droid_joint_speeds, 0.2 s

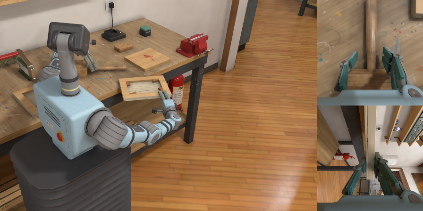R joints 48 -13 27 93 -49 -19, 605 108 10, 50 87 0, 0 0 100, 20. L joints 64 51 34 44 -98 114, 469 560 44, 36 -21 -91, -48 -88 1, 66. Torso joints 278. Camera -447 -918 1005, 57 57 -59, 73 -68 5

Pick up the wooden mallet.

[0.02, 0.00, -0.04, 0.02, 0.00, -0.03, 0.99, -0.02, -0.09, -0.16, -0.04, 0.18, -0.07, 0.45, 0.000]
